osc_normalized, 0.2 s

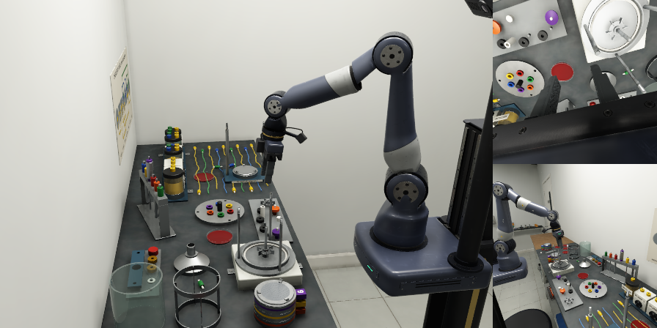R 427 -163 1110, 13 0 -99, -1 100 0, 46. Base. Camera 674 1135 1713, -13 -91 -39, -99 14 0

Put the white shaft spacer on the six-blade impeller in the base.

[-0.032, -0.270, -0.085, 0.000, 0.035, 0.002, 0.22, 0.000, 0.000, 0.000]
